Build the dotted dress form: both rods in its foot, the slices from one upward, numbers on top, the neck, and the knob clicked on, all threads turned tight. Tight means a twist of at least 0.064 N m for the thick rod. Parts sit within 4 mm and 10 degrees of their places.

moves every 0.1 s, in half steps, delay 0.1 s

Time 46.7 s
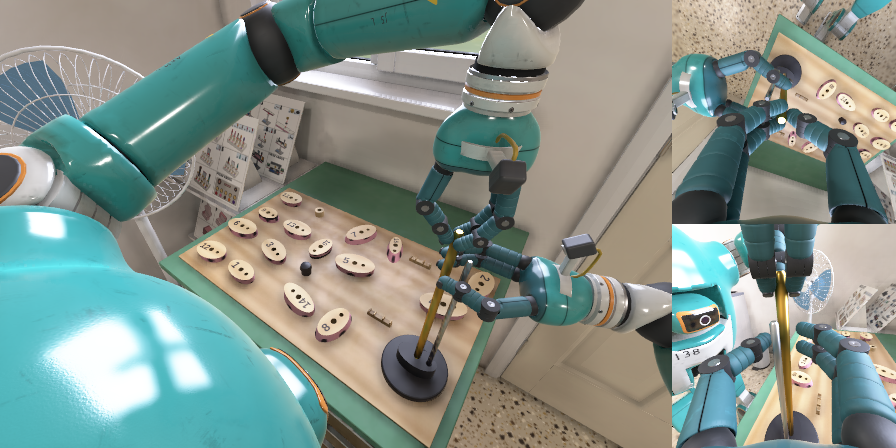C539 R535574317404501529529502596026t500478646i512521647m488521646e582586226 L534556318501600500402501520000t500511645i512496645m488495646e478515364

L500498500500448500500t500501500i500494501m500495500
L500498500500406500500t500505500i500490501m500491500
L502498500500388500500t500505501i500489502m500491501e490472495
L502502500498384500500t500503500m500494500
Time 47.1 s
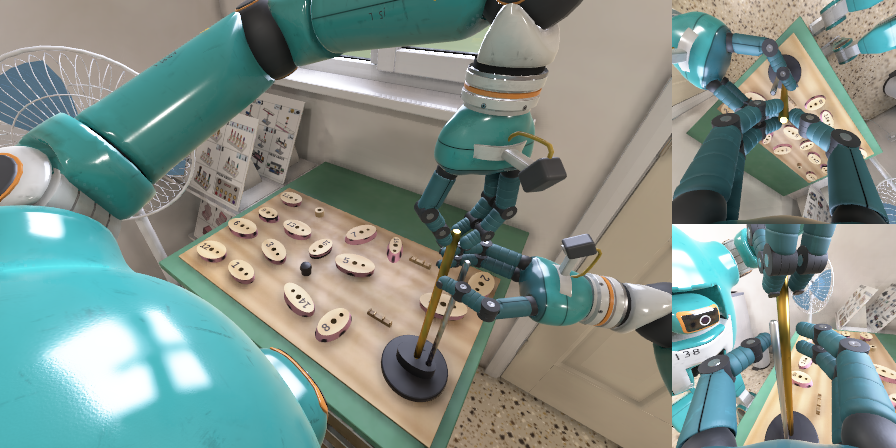C539 R535574317404501529529502596026t500478646i512521647m488521646e582586226 L534556318501600500404501472008t500515645i512489646m488489646e477513364

L500502500498384500500i500497500m500497500
L498500500500384500500i500499500m500499500
L498500500500382500500e492470490
L500500500498384500500
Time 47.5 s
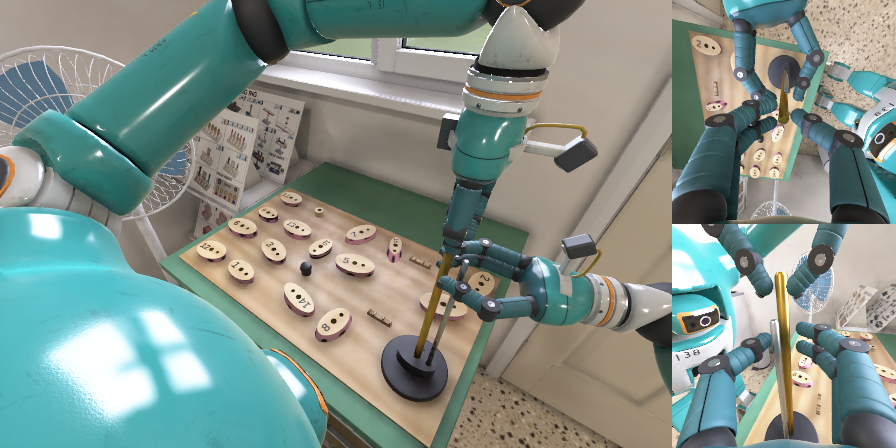C539 R535574317404501529529502596026t500478646i512521647m488521646e582587226 L534556318501600501461501408014t500517645i512485646m488485646e475508363

L500500500498386500500
L500502502498384500500e489470489
L500500502500384500500
L500498500500382500500
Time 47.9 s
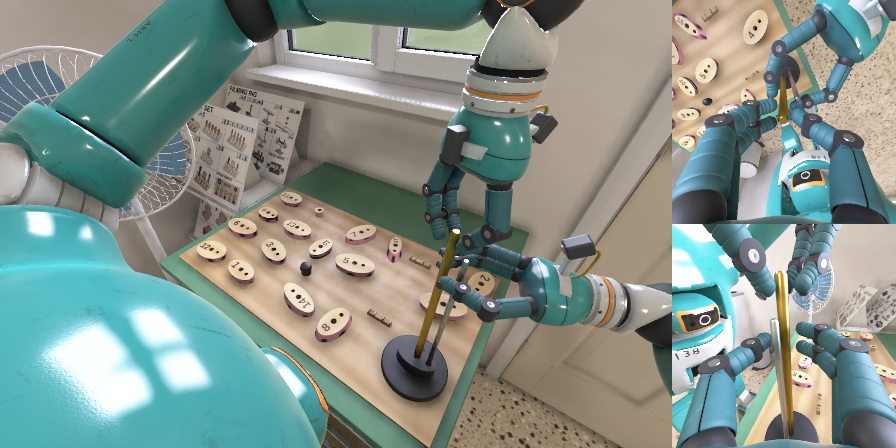C539 R535574317404501529529502596026t500478646i512521647m488521646e582586226 L534556318501600500545499411015t500517645i512485646m488485647e473502361

L500500500500384500500
L500500500500384500500e489470485
L498500500498384500500
L500498500498382500500
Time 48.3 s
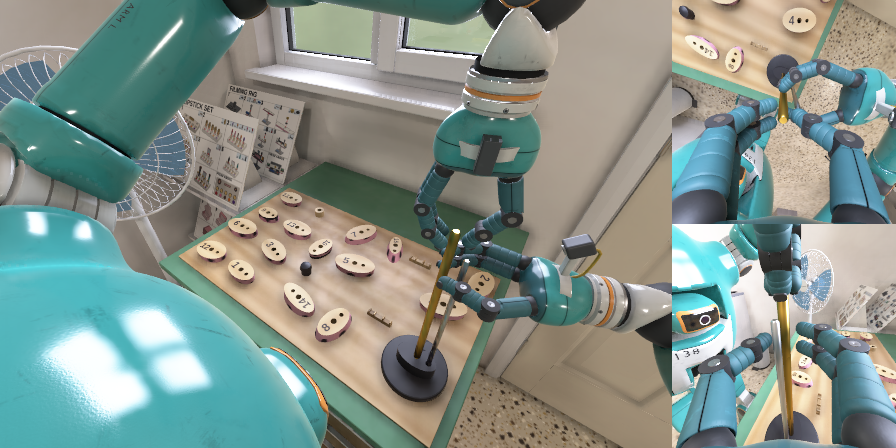C539 R535574317404501529529502596026t500478646i512521647m488521646e582586226 L534556317501600500599499489015t500517645i512485646m488485647e470494357

L500500502500384500500e491468478
L500500500500386500500t500496500i500504500m500504500
L500500500500384500500t500495500i500505500m500505500
L500500500498384500500t500495500m500505500
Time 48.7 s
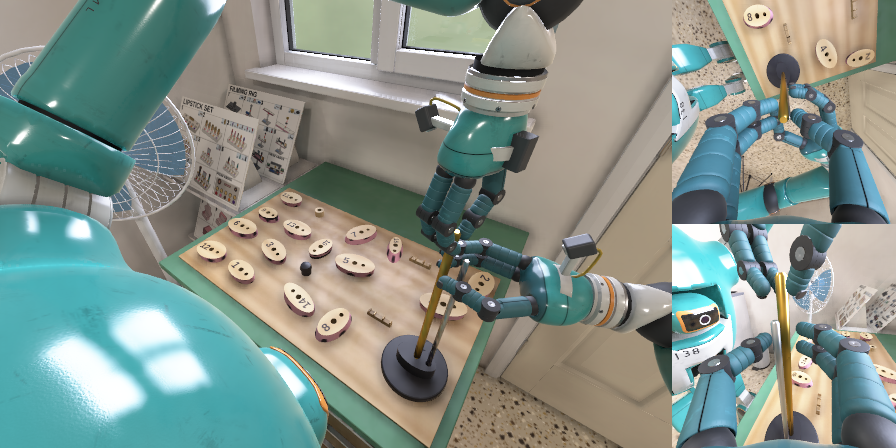C539 R535574317404501529529502596026t500478646i512521647m488521646e582586226 L534556317501600500579499561011t500515645i512486647m488486647e469489353

L500500500498384500500t500495500i500505500m500505500e490466468
L500500500500384500500t500500499i500505500m500505500
L500498500500384500500t500501500i500505500m500505500
L500498500500392500500t500497499i500501500m500501500
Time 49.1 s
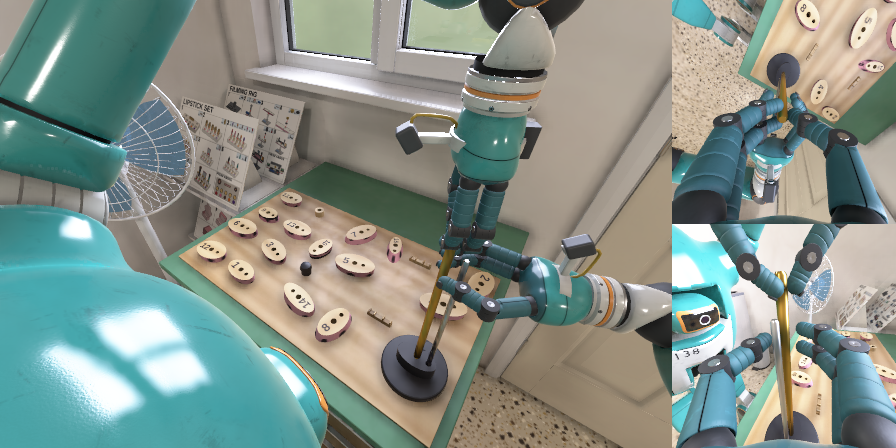C539 R535574317404501529529502596026t500478646i512521647m488521646e582586226 L534556318501600500504500600004t500513646i512492647m488492647e467482347

L500500500500436500500t500492498i500501499m500502499
L500500500500488500500t500490496i500504497m500504497e501508510
L500500498500548500500e508540548
L500500498500594500500m500504498
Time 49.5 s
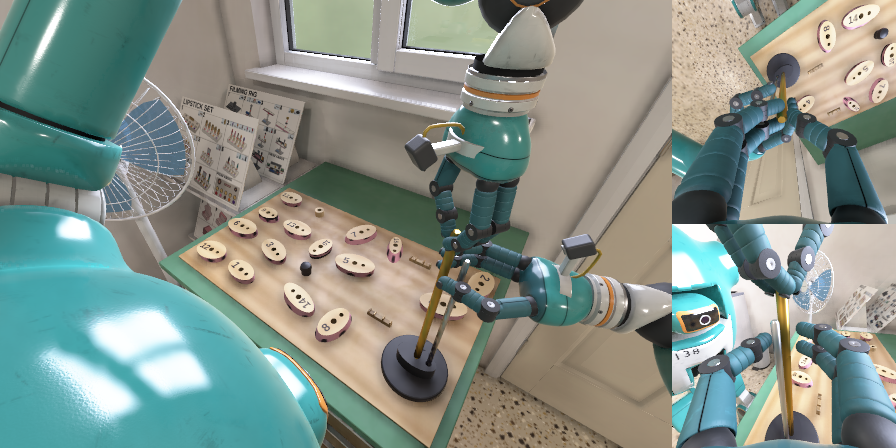C539 R535574317404501529529502596026t500478646i512521647m488521646e582586226 L534556318501600501472500596000t500510645i512493646m488494646e466480344

L502498498500614500500t500492496
L500498496500618500500t500492497
L500498496500618500500
L500498498500618500500
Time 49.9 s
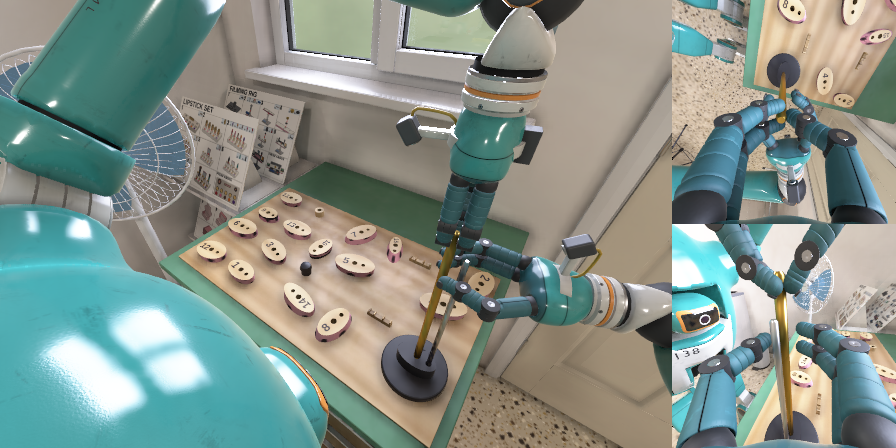C539 R535574317404501529529502596026t500478646i512521647m488521646e582586226 L534556317501600500561499580000t500510645i512493646m488495645e469491355

L500500500500618500500
L500498500502616500500e507526516
L498498498502618500500
L498498498500618500500
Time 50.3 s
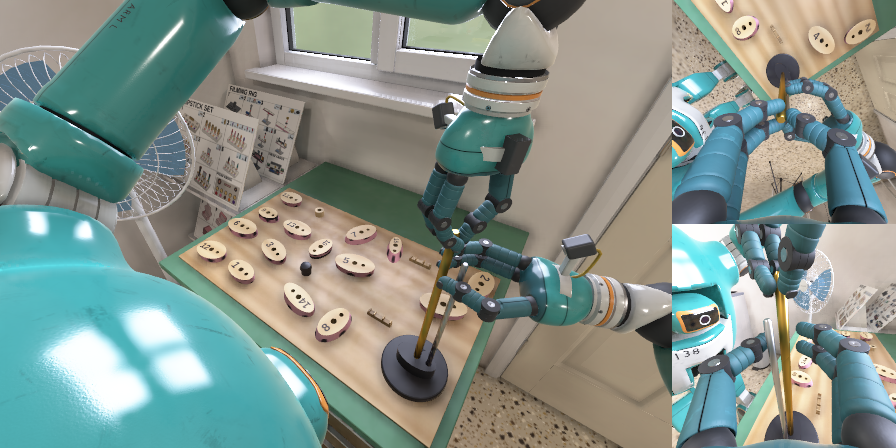C539 R535574317404501529529502596026t500478646i512521647m488521646e582586226 L534556318501600500600499503000t500510645i512493646m488495646e472497358

L498498500500616500500e505526516
L498498500500616500500
L498498500502618500500e502514508
L500498500502618500500
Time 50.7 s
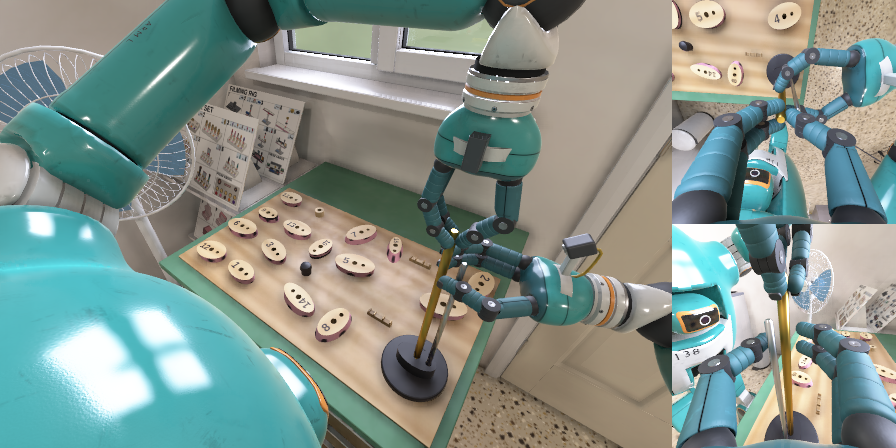C539 R535574317404501529529502596026t500478646i512521647m488521646e582586226 L534556317501600500574499433000t500510645i512493646m488495646e473502361

L500498500502616500500
L500498502500616500500e507524510
L500498502500618500500
L500498500500616500500
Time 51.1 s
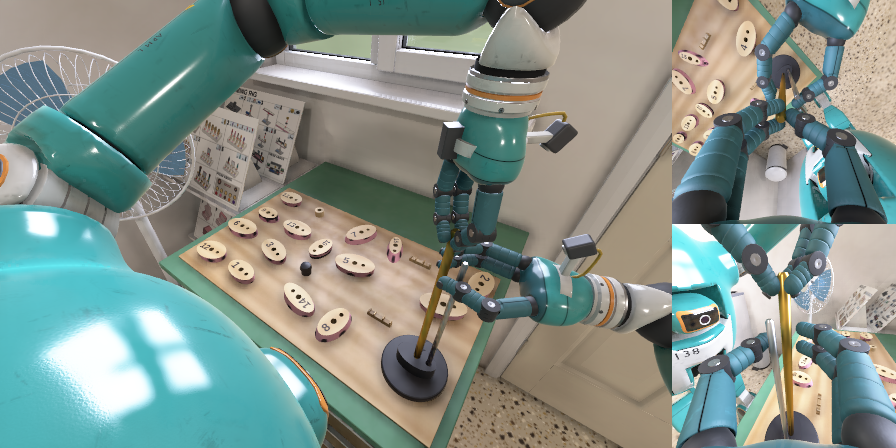C539 R535574317404501529529502596026t500478646i512521647m488521646e582586226 L534556318501600500496500400000t500509645i512493646m488495646e475506362

L500498500500616500500e510522503
L502498502500614498500
L502498500502618498500
L500498500502616500500
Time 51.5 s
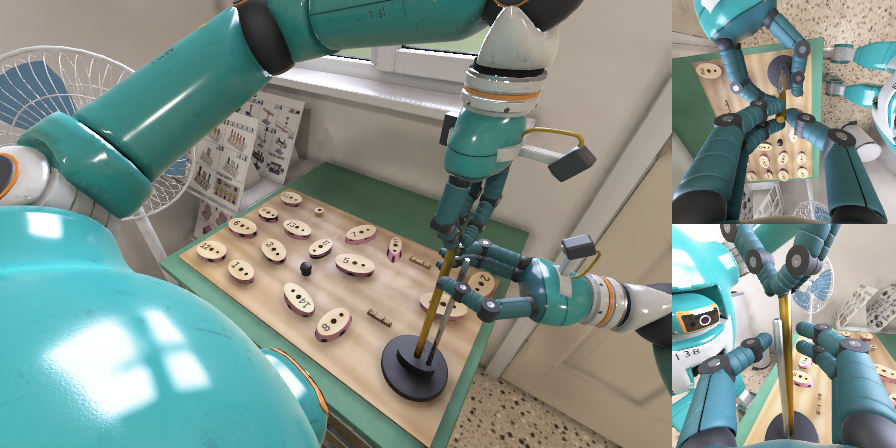C539 R535574317404501529529502596026t500478646i512521647m488521646e582586226 L534556318502600500414502449000t500509645i512493646m488495646e477513364

L500498500502616500500e510518499
L502498500500608500500
L502498498500568500500
L502498498500524500500
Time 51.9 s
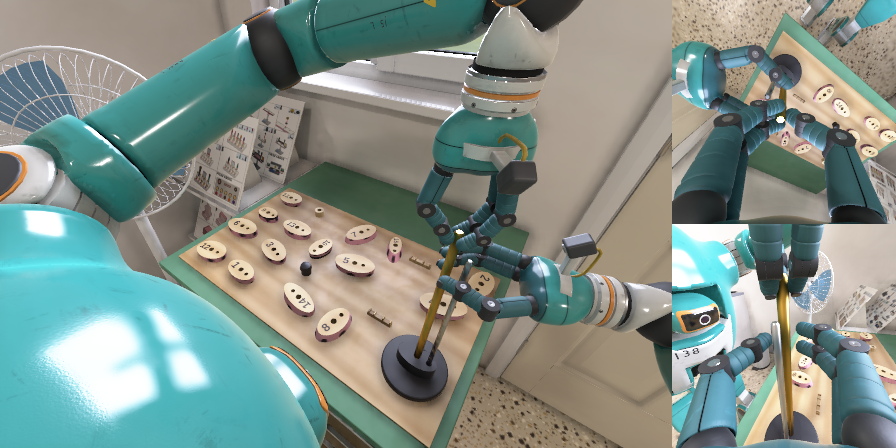C539 R535574317404501529529502596026t500478646i512521647m488521646e582586226 L534556318501600500401501516000t500509645i512493646m488495646e479517364

L500498498500504500500
hold
hold
L502498500
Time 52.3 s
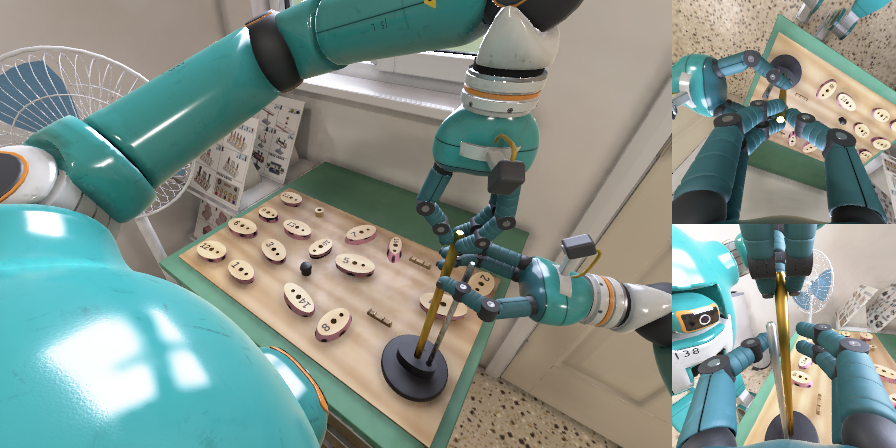C539 R535574317404501529529502596026t500478646i512521647m488521646e581586226 L534556318501600500402501520000t500509645i512493646m488495646e479518364

hold
Li500505498
L500498500500498500500t500495498i500502499m500501499
L500498500500488500500t500502499i500496500m500495500
L500498498500448500500t500506500i500493501m500491501
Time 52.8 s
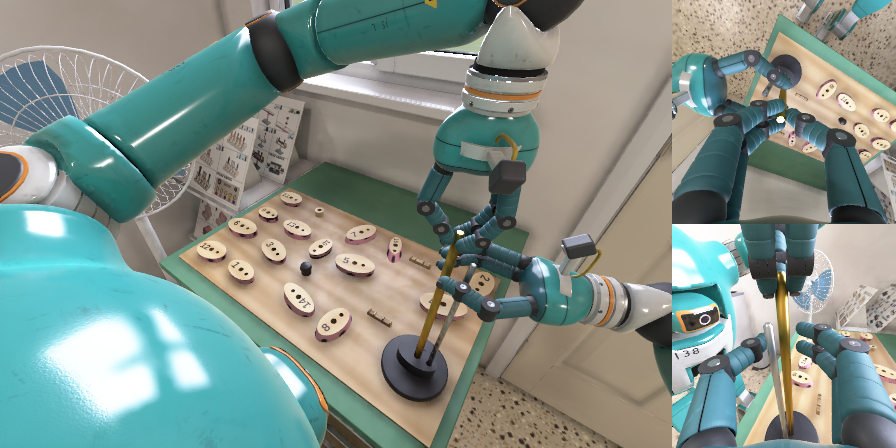C539 R535574317404501529529502596026t500478646i512521647m488521646e581586226 L534556318501600500402501520000t500509645i512493646m488495646e479518364

L500498498500406500500t500507500i500492501m500491501e494476496
L502500500500388500500t500504500
L500500502498384500500t500502500i500498500
L500500500498382500500t500500501e490476497
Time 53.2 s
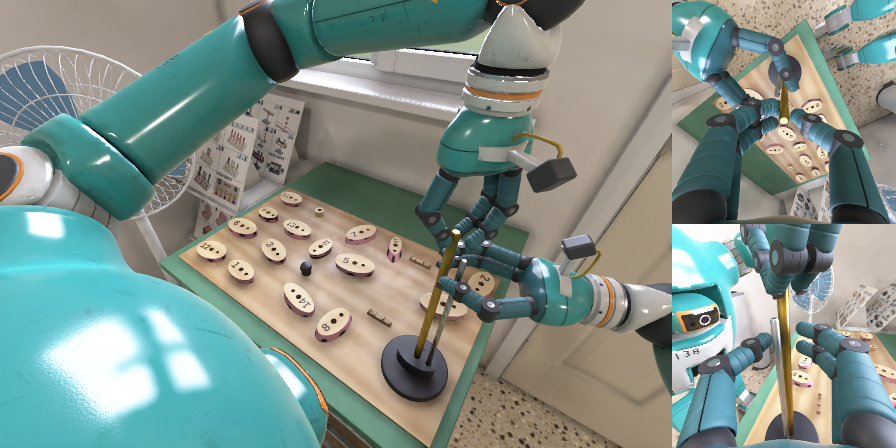C539 R535574317404501529529502596026t500478646i512521647m488521646e582586226 L534556317501600501407502462014t500516645i512485647m488486646e478514364

L498502500498384500500t500499500
L500500500500384500500
L500500500500384500500e488472495
L500500500498384500500
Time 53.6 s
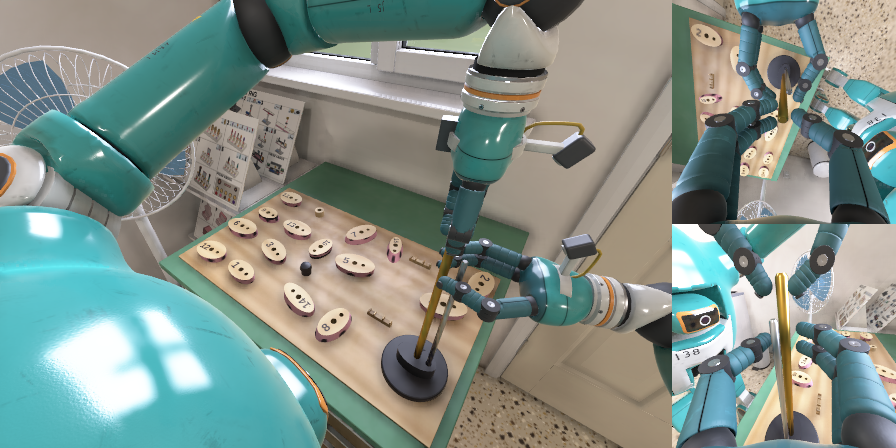C539 R535574317404501529529502596026t500478646i512521647m488521646e582586226 L534556318501600500470501404014t500516646i512485646m488485646e476509363

L500498500498384500500
L500502502498382500500e490472491
L500500500500384500500
L500500500500384500500
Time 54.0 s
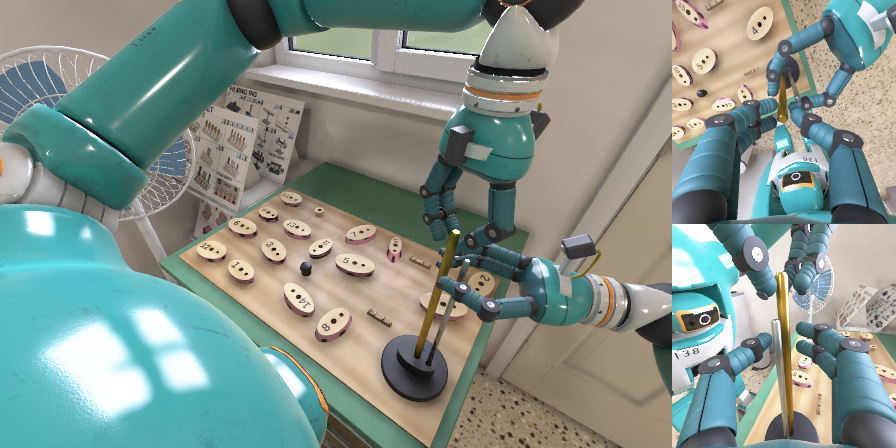C539 R535574317404501529529502596026t500478646i512521647m488521646e581586226 L534556318501600500554499416014t500516645i512485646m488485646e473503361

L500498500500384500500
L500500500498384500500e489470485
L500500500498384500500
L500500500500384500500
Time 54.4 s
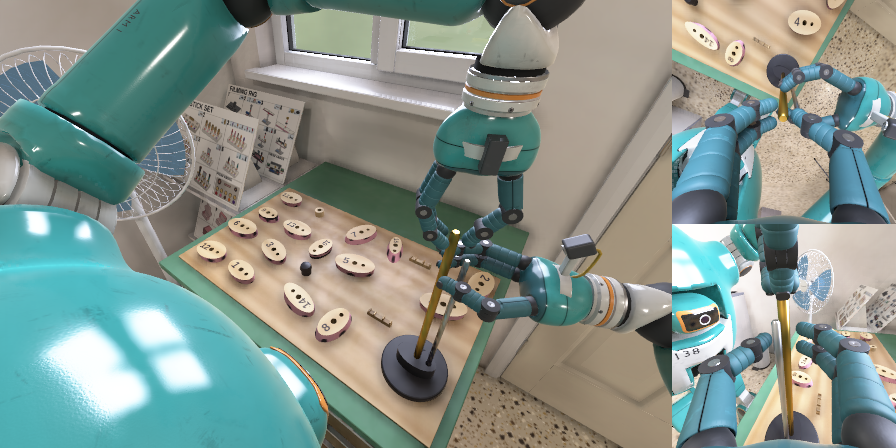C539 R535574317404501529529502596026t500478646i512521647m488521646e582586226 L534556317501600500599499489014t500516645i512485646m488485646e471497358

L500498502500384500500t500496500i500504500m500504500
L500500502500384500500t500495500i500505500m500505500e491468478
L500500500500384500500t500495500
L500500500498384500500t500495500i500505500m500505500
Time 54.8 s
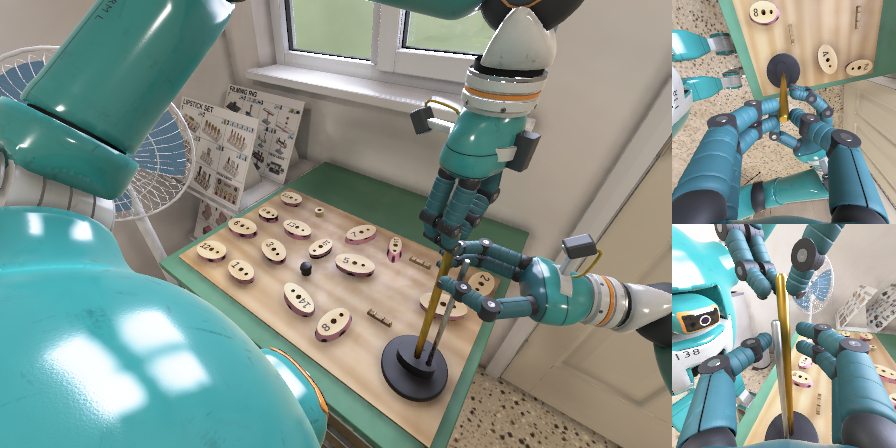C539 R535574317404501529529502596026t500478646i512521647m488521646e582586226 L534556318501600500572499569009t500513645i512488647m488487647e469490354

L498500500498384500500t500500499i500505500m500505500
L498500500500384500500t500501499i500502500m500505500e490466468
L500500498500392500500t500498499m500501500
L500500498500436500500t500493498i500501499m500501499
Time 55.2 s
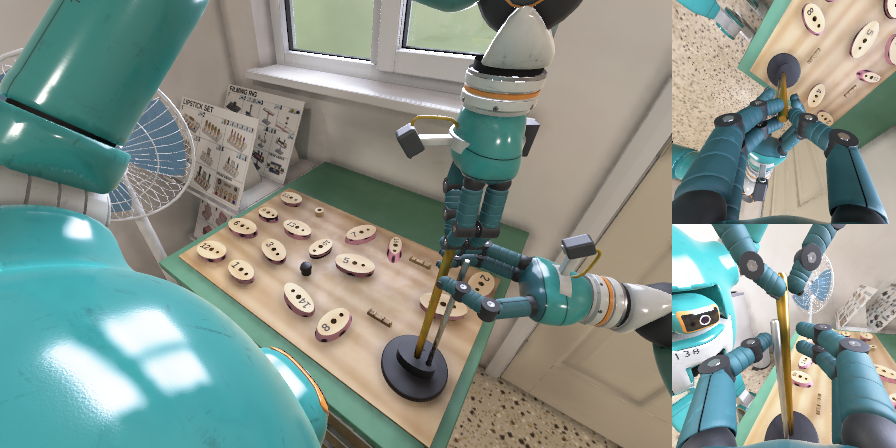C539 R535574317404501529529502596026t500478646i512521647m488521646e582586226 L534556318501600500492500600003t500513646i512492647m488493647e467484349

L500500500500488500500t500490497i500505498m500503498e501508510
L500500500500548500500t500489496i500506497m500505497
L500500498500594500500
L502498496500616500500
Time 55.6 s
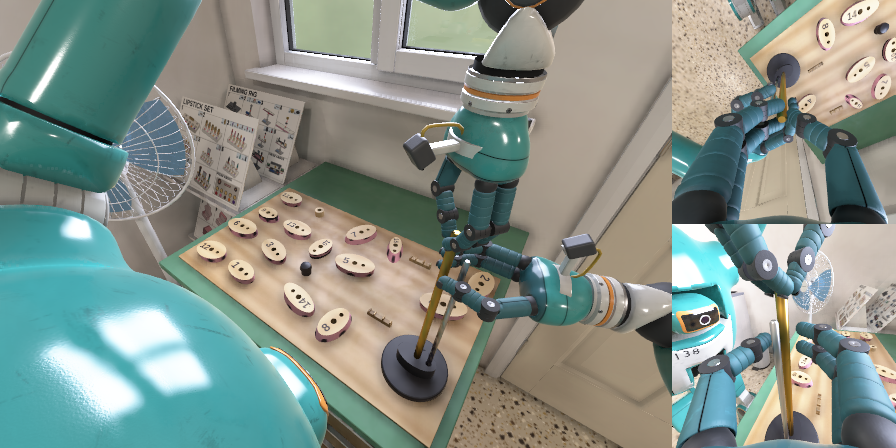C539 R535574317404501529529502596026t500478646i512521647m488521646e582586226 L534556318501600500479500598000t500510645i512493646m488494646e468484349

L500498496500620500500
L500498498500620500500
L500498498500618500500
L500498498500620500500
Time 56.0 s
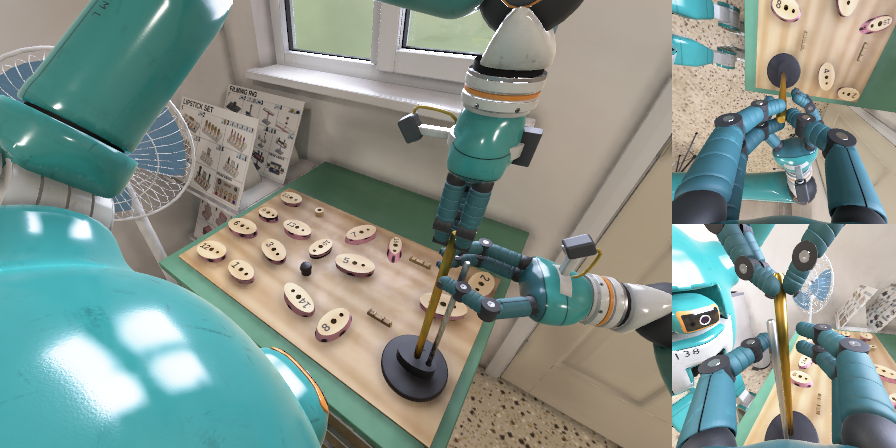C539 R535574317404501529529502596026t500478646i512521647m488521646e582586226 L534556318501600500561499580000t500510645i512493646m488494645e470491355

L500498498502620500500e511526513
L500498498502618500500
L498498498500618500500
L498498500500616500500e507526514
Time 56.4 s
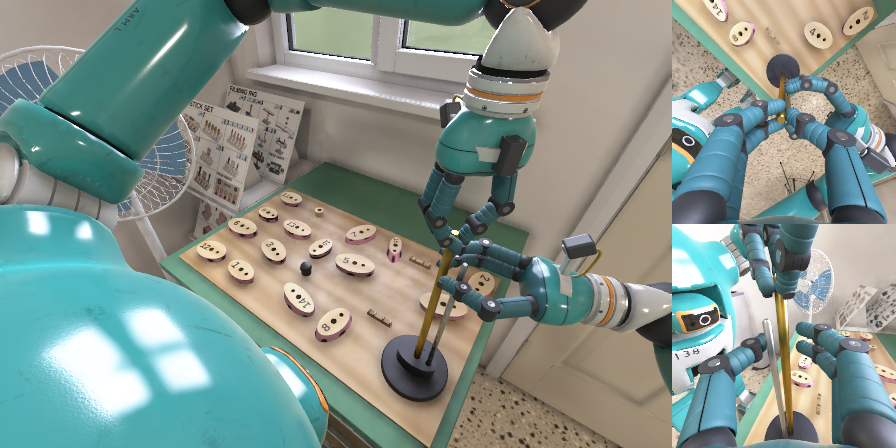C539 R535574317404501529529502596026t500478646i512521647m488521646e582586226 L534556318501600501600499503000t500510645i512494646m488494645e472498359

L498498500500616500500e504516508
L498498500502616500500
L500498500502618498500e506520508
L500498500500618500500
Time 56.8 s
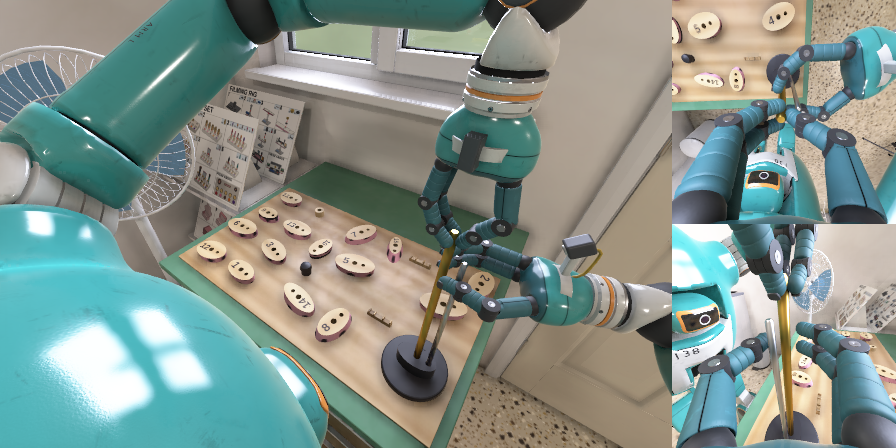C539 R535574317404501529529502596026t500478646i512521647m488521646e582586226 L534556317501600500567499425000t500510645i512494646m488494645e474503361

L498498502500616500500
L500496502500614500500
L500498502502616500500e506520506
L500498500502618500500
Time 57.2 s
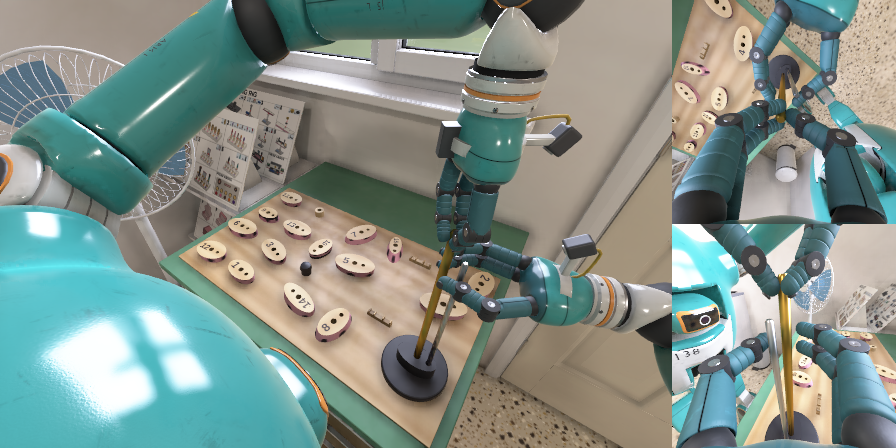C539 R535574317404501529529502596026t500478646i512521647m488521646e582586226 L534556317501600500485500401000t500509645i512494645m488494646e476509363

L500498500502616500500
L502498500500616500500
L502498500500616500500e508518502
L502498500500616500500e502504500
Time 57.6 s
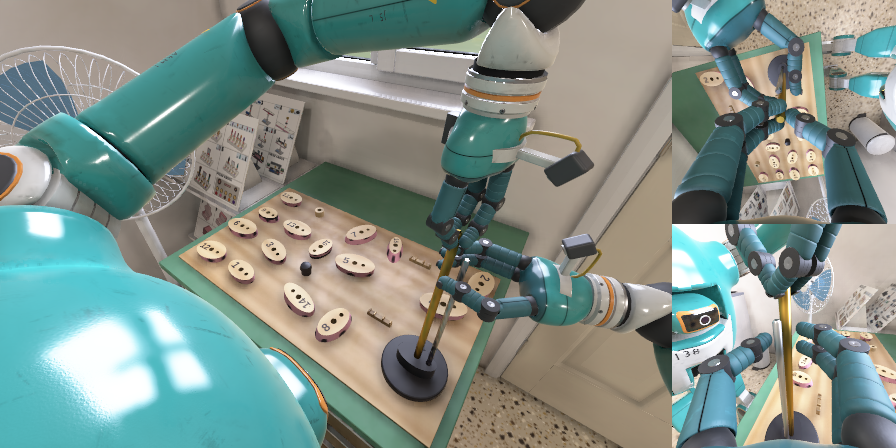C539 R535574317404501529529502596026t500478646i512521647m488521646e582586226 L534556318501600500414501449000t500509645i512495645m488494646e478514364

L500498500502608500500
L500498500500566500500
L500498498500524500500t500494497i500502499m500504498
Lt500493497i500503499
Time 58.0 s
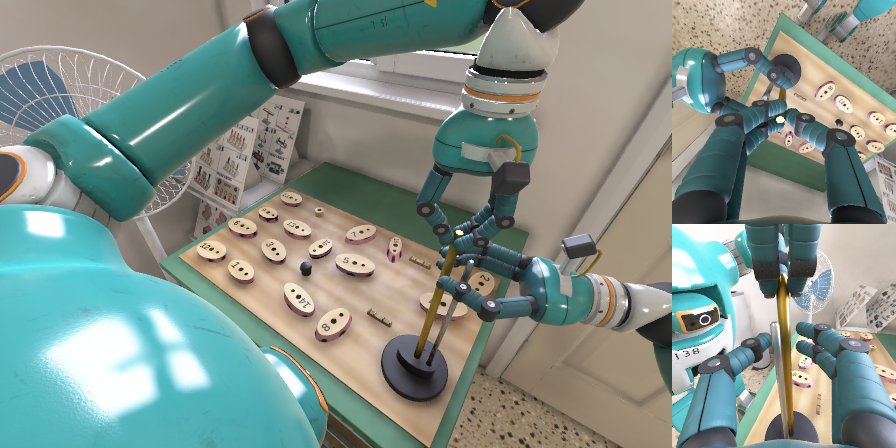C539 R535574317404501529529502596026t500478646i512521647m488521646e582586226 L534556318501600500402501519000t500509645i512495645m488493646e479517364

hold
hold
L502498500500498500500t500496498i500500499m500501499
L502498500500488500500t500502500i500495501m500496501
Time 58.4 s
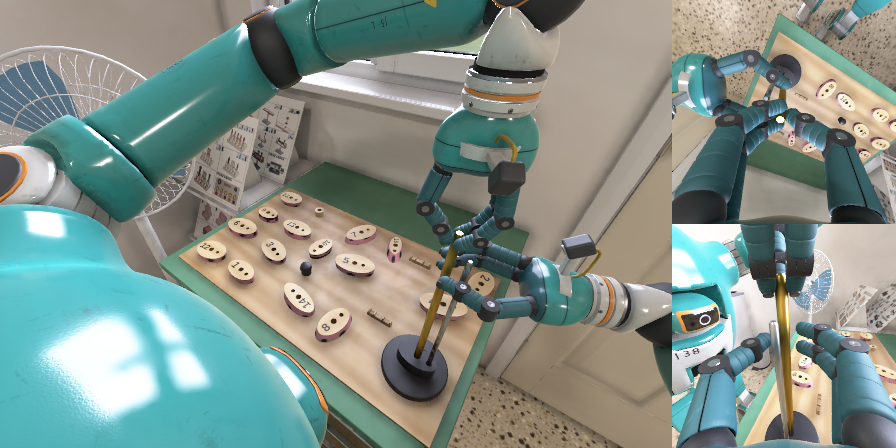C539 R535574317404501529529502596026t500478646i512521647m488521646e582586226 L534556318501600500402501520000t500509645i512495645m488493646e479517364

L502498500500448500500t500506501i500491502m500492501
L500498500498406500500t500507501i500490502m500492501e490478501
L500500500498388500500t500504500
L500500500500384500500t500502499i500497500m500498500
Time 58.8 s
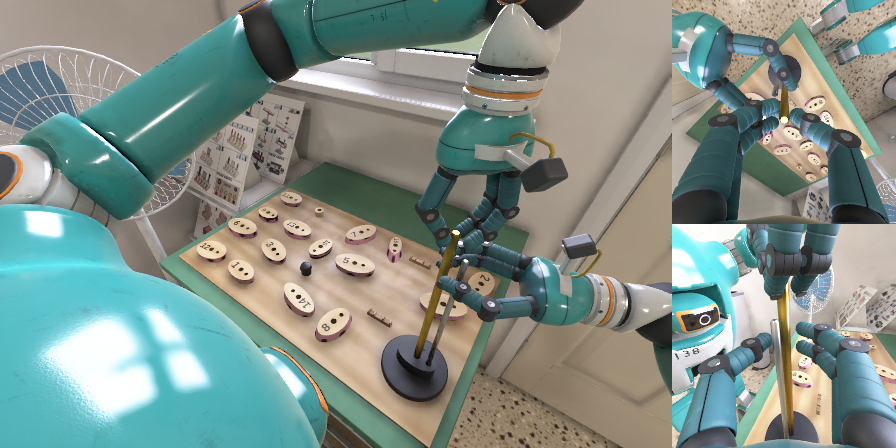C539 R535574317404501529529502596026t500478646i512521647m488521646e582586226 L534556318501600500404501471012t500516646i512486647m488486647e478514364

L500500500500384500500t500500499e488474497
L500500500498384500500
L498500500498382500500
L500500502500382500500e488470493
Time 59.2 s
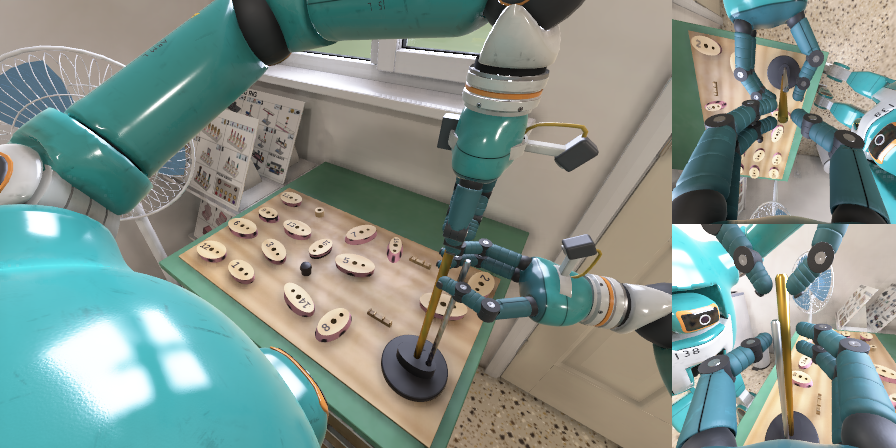C539 R535574317404501529529502596026t500478646i512521647m488521646e581586226 L534556317501600500461500408014t500517645i512485647m488485647e476509363

L500500500500382500500
L500500500498384500500
L500502500498384500500
L500500500500382500500e487470489
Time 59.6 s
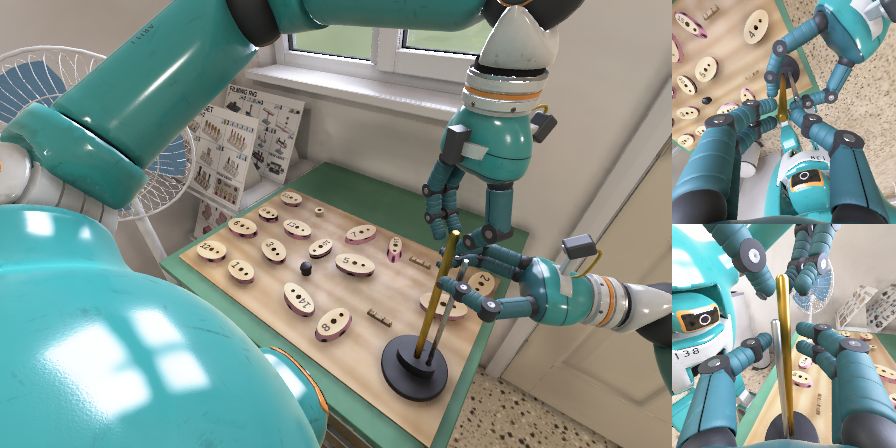C539 R535574317404501529529502596026t500478646i512521647m488521646e581586226 L534556318501600500546499411014t500516645i512485647m488485647e474503361

L498500500500382500500
L500498500500382500500
L500498502498382500500e489470485
L500500500498384500500
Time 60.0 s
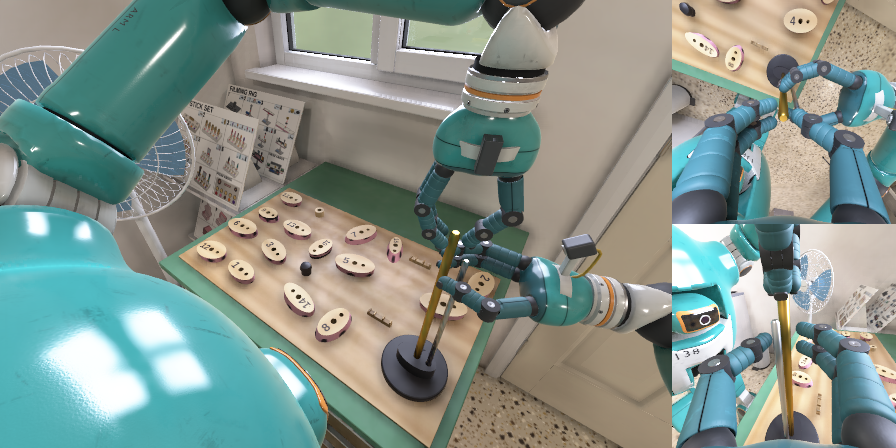C539 R535574317404501529529502596026t500478646i512521647m488521646e582586226 L534556317501600500598499480014t500516645i512485647m488485647e472497359

L500500500500384500500
L500500500500382500500t500497500i500504500m500504500e491468478
L500500500498382500500t500496500i500505500m500505500
L500500500498384500500t500496500i500505500m500505500
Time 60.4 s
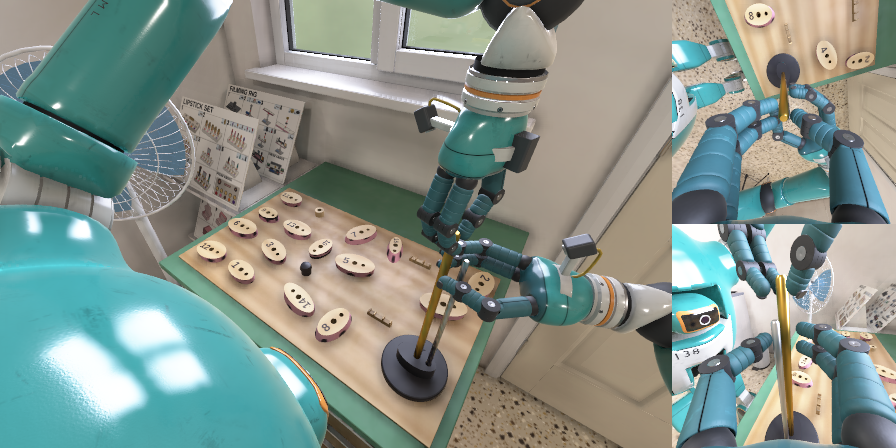C539 R535574317404501529529502596026t500478646i512521647m488521646e582586226 L534556317502600500577499563011t500515645i512486647m488487647e469490354

L500500502500384500500t500498500i500505500m500505500e491468472
L500500500500384500500t500501500i500505500m500505500
L498500500500384500500i500505500m500505500
L498500500498392500500t500498499i500501499m500501499
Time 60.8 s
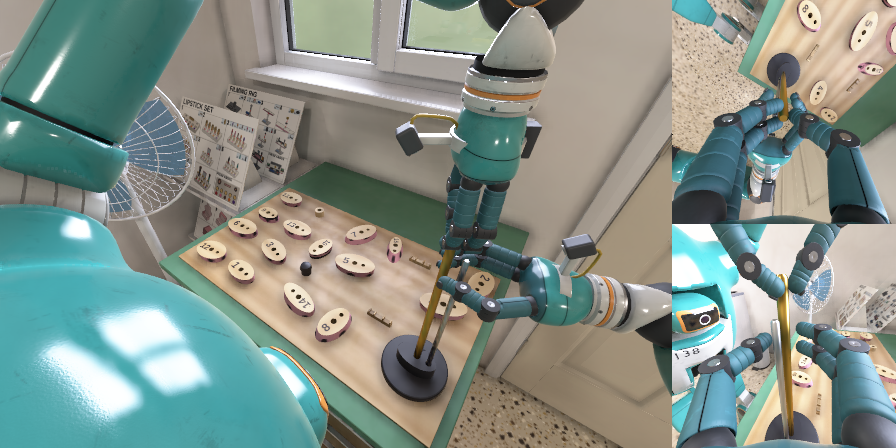C539 R535574317404501529529502596026t500478646i512521647m488521646e582586226 L534556317501600500501500600004t500514645i512492647m488493647e467484349

L500500500498434500500t500494498i500502498m500502498
L500500500500488500500t500493498i500503498m500503498e502506504
L500500500500548500500e510538540
L500498498500594500500
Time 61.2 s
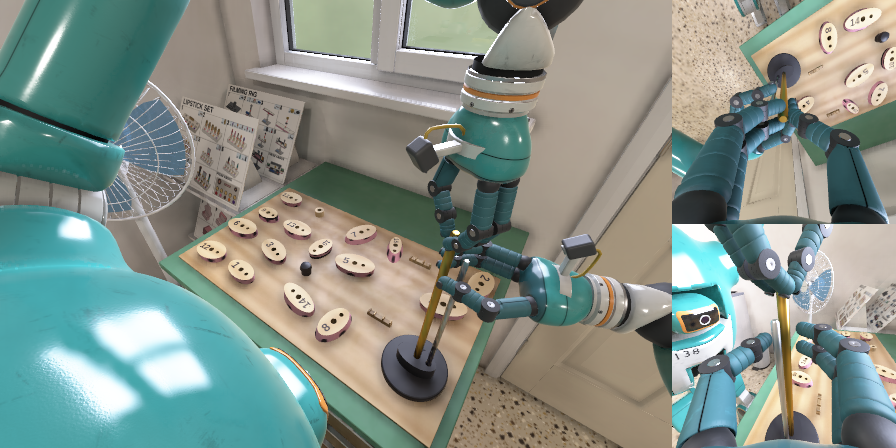C539 R535574317404501529529502596026t500478646i512521647m488521646e582586226 L534556318501600500477500597001t500512645i512494646m488494646e467484349

L502498500500614500500
L502500498502618500500
L500498498502618500500
L500498498500618500500
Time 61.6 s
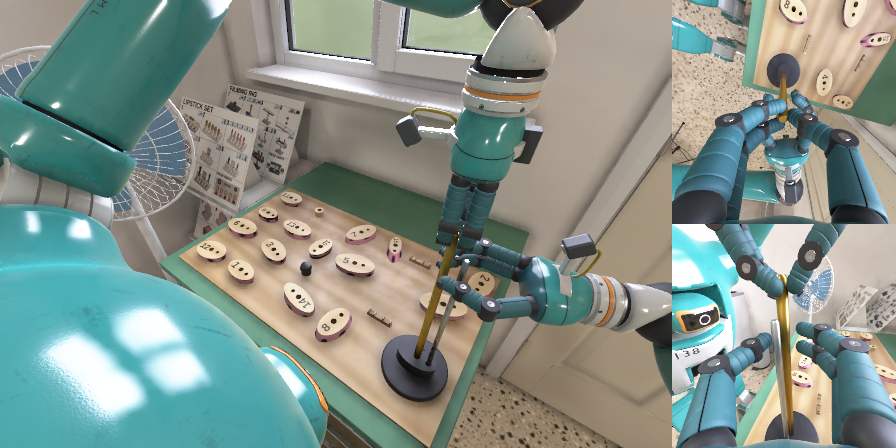C539 R535574317404501529529502596026t500478646i512521647m488521646e582586226 L534556318501600501560499580001t500512645i512494646m488494646e470492355

L500500498500616500500
L500498498500618500500
L500498498500618500500e509524512
L500500498500618500500
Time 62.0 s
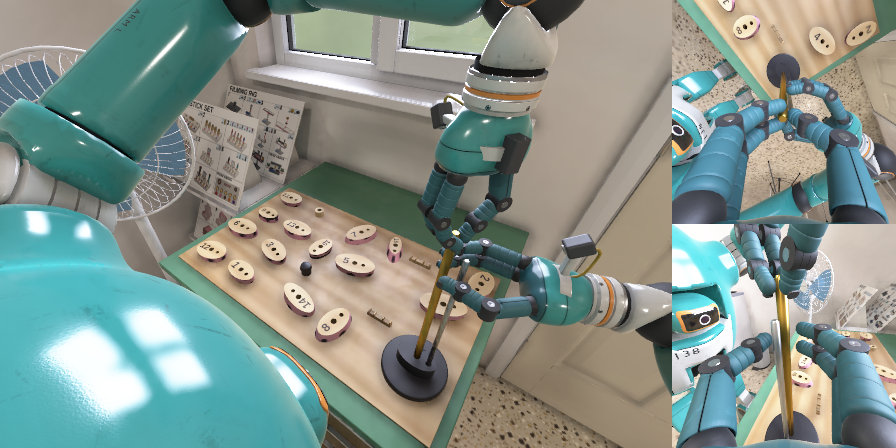C539 R535574317404501529529502596026t500478646i512521647m488521646e582586226 L534556318501600500599499516001t500512645i512494646m488494646e472498359

L498498498502616500500
L498498498502616500500e506516506
L500500500500616500500
L500500500500616500500e506520508
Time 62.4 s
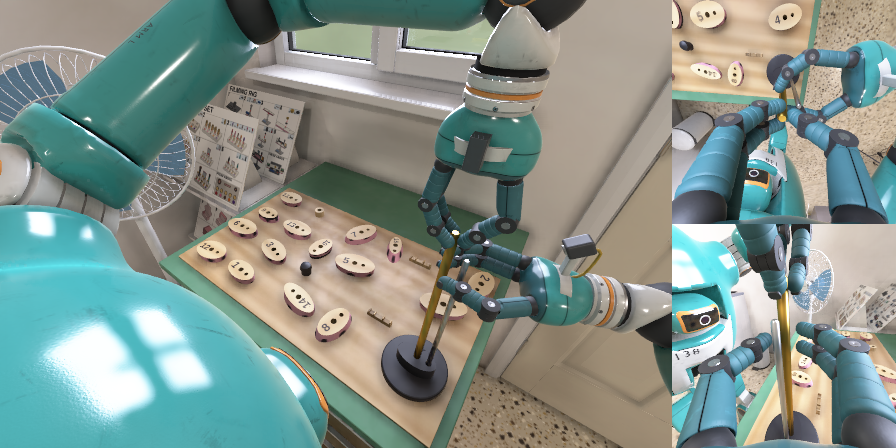C539 R535574317404501529529502596026t500478646i512521647m488521646e582586226 L534556317501600500575499434000t500512645i512494646m488494646e473502361

L500500500500616500500
L500500500502618500500
L500498500500618498500
L500498500500616498500e508522506
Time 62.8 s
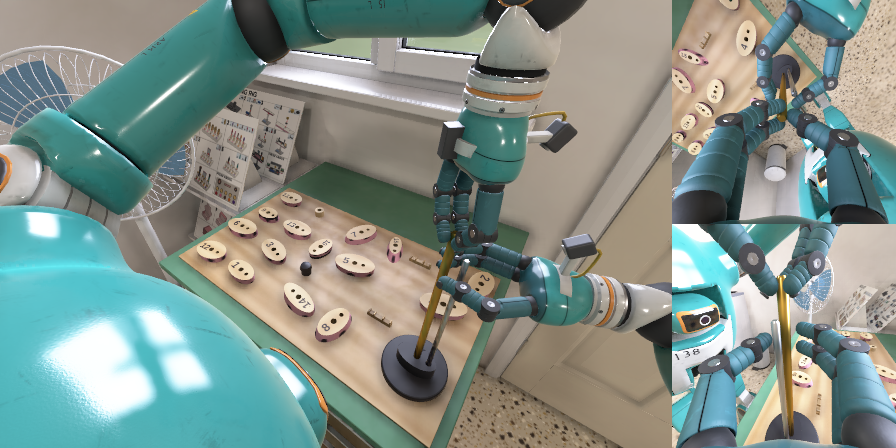C539 R535574317404501529529502596026t500478646i512521647m488521646e582586226 L534556317501600500497500400000t500511645i512494646m488495646e475508363

L500500500502618500500
L502500500502616500500
L502500500500616500500
L502498500500616500500e508518502
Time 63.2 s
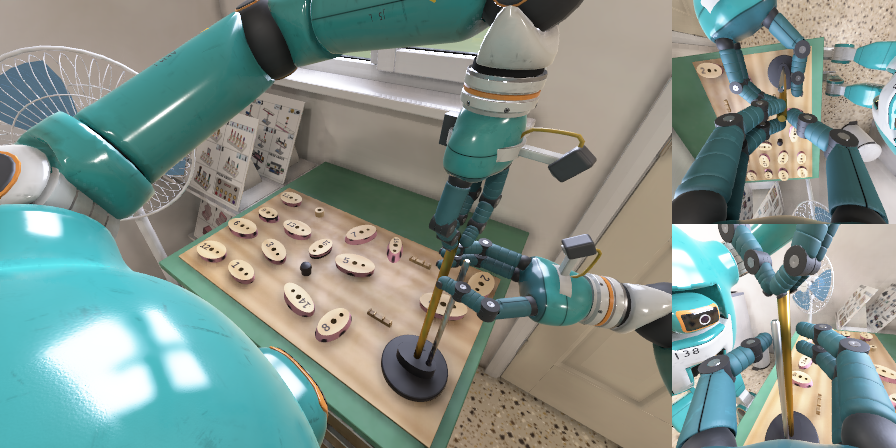C539 R535574317404501529529502596026t500478646i512521647m488521646e581586226 L534556318501600500414501449000t500511645i512494646m488496645e478515364

L502498500502616500500e502498498
L502500500502610500500e498492498
L502498498500568500500
L502500500500524500500
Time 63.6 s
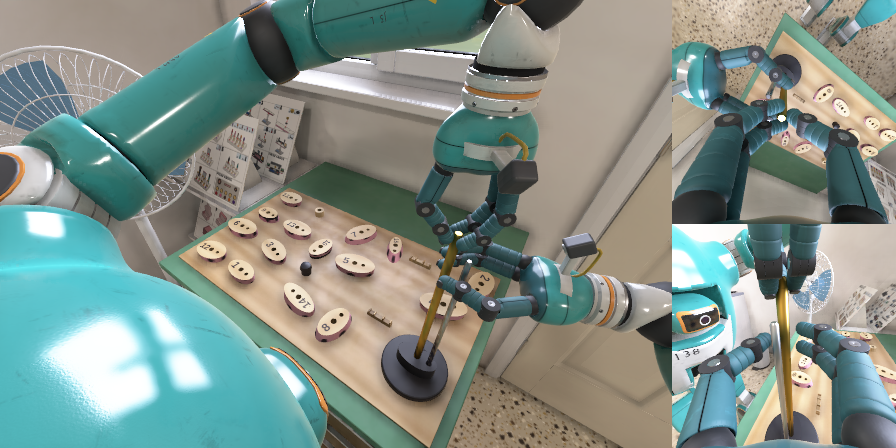C539 R535574317404501529529501596026t500478646i512521647m488521646e582586226 L534556318501600500401501516000t500511645i512493646m488498644e478515364

hold
L500500498
hold
Rt500505500i500495500m500496500
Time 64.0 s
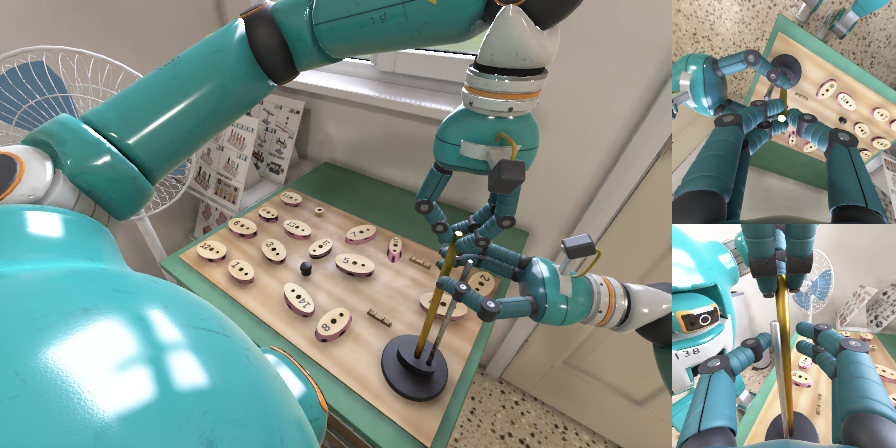C539 R535574317404501529529502596026t500478646i512521647m488521646e582586226 L534556318501600500402501521000t500511645i512493646m488498644e478515364

Lt500499499i500500499m500495501
Rt500505500i500495500m500495500 Lt500504500i500494500m500488502
Rt500505500i500494500m500495500 Lt500508501i500490501m500484503
Rt500505500i500494500m500495500 Lt500508501i500490501m500485503
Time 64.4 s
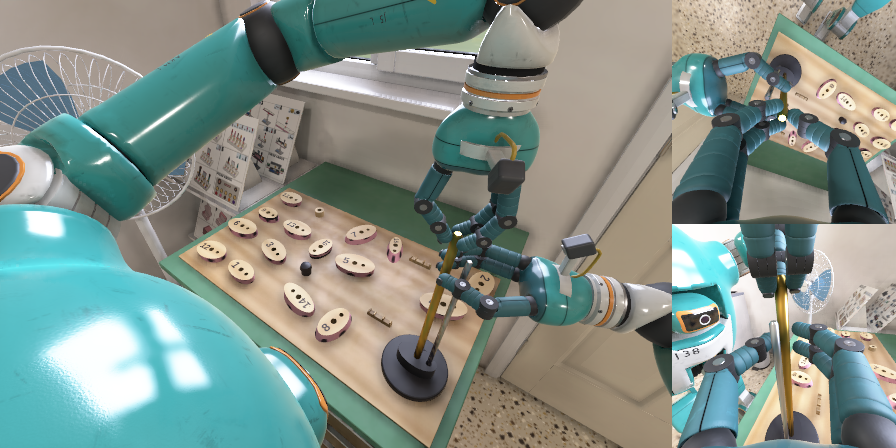C539 R535574317404501529529502596016t500483646i512516647m488517646e582586226 L534556318501600500402501521006t500514645i512490646m488492645e478515364

Rt500505500i500494500m500495500 Lm500492501
Rt500505500i500499499m500499500 Lt500502500i500497500m500497500
Rt500501500i500497499m500499500
Rt500509496i500490496m500492497 L500500500
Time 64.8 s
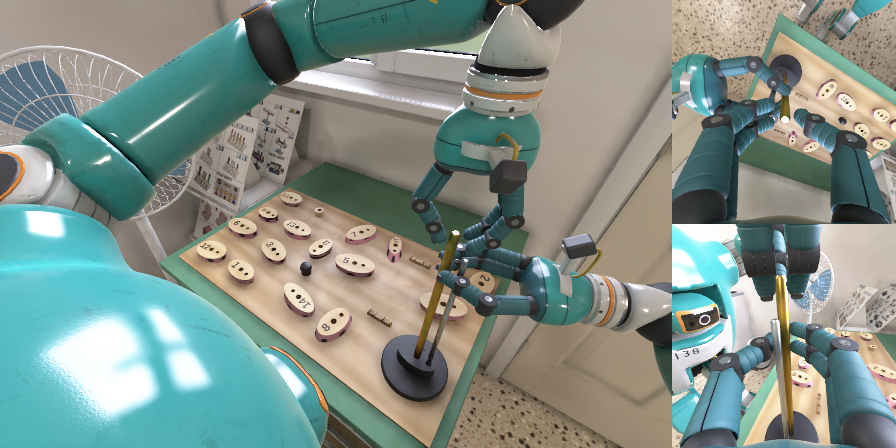C539 R535574317404501529529502596009t500488646i512514647m488514647e582586226 L534556318501600500402501520021t500520646i512482647m488482647e478515364

Rt500518490i500483493m500484493
Rt500524486i500478490m500479490
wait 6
R498500498
hold
hold
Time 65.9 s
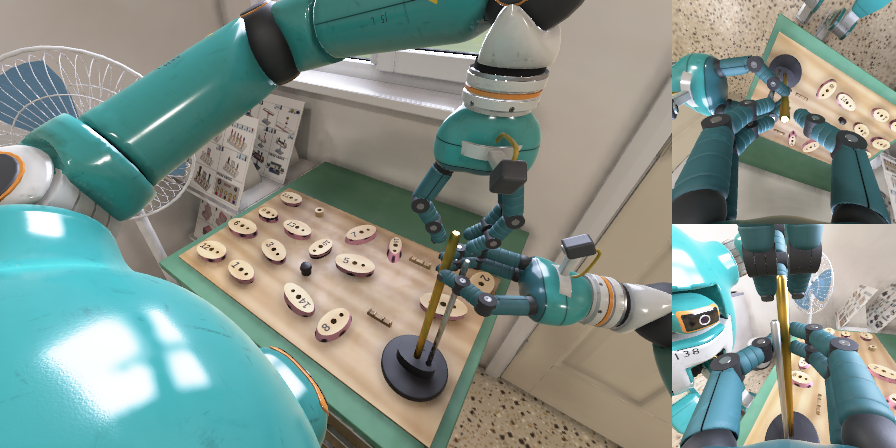C539 R535574317404501530530502596006t500490645i512512647m488513646e581586226 L534556318501600500402501520021t500520646i512482647m488482647e478515364

hold
hold
R500502500
R500504500
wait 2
R498504498500510500500 L498490502500496500500
R498504496500520500500 L494482506500488500500t500504500i500496500m500496500
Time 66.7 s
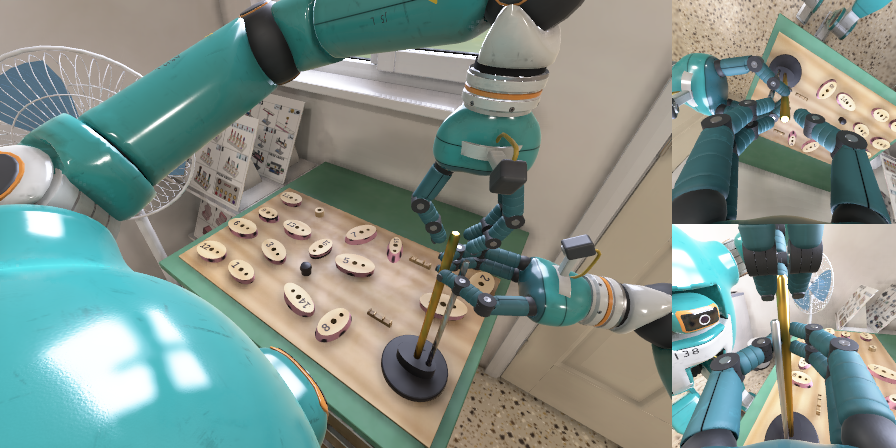C539 R535574317405500532532501595005t500490645i512512647m488513646e581587225 L534555318501600500402501519021t500520646i512482647m488482647e478515364

R498504494500528500500 L483488515500472500500t500512500i500488500m500487500
R496506496500532498500 L469500530502452500500t500518500i500482500m500482500
R496506496500534498500 L456522542502436500500t500514500
R496506496498536500500t500521489i500477490 L449540551502426502500
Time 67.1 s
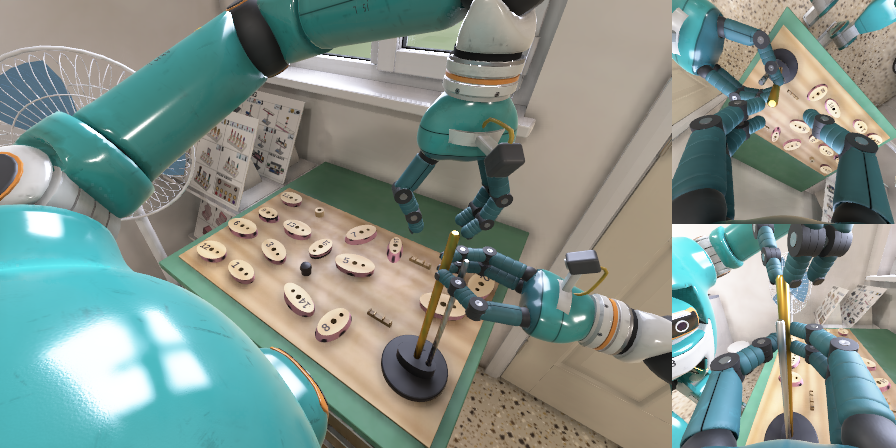C539 R535574316413501550550500587005t500490644i512513647m488513646e581588216 L529554322502600501400502492048t500533646i512469647m488468647e474513367

R496506496498536500500 L447548555502422502500e438508539
R496506496500536500500 L447548553502422502500e434504535
R494508498500536500500e497486444 L447548553500424502500e434510531
R494508498498536500500t500520489i500476488m500479490e503478450 L447550555500422502500e433516529
